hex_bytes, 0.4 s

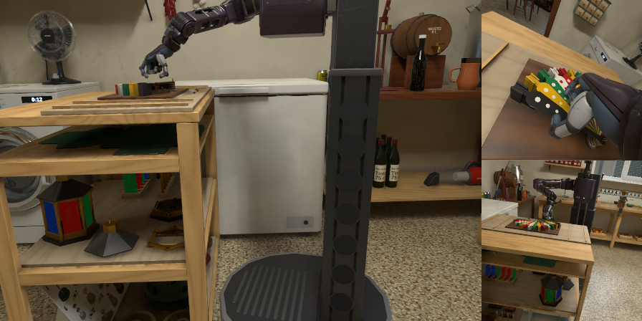R -293 42 1200, -7 98 -20, -95 0 33, 27, tips 13 12 90, 13 67 92, 5 37 62, -9 34 55, -18 33 50. Base. Camera 944, -1 27 96, 100 2 0

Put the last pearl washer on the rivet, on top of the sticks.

7E97DB7397FF80381EC0780D83B80180D7B5800800800800800800800800800800800800800
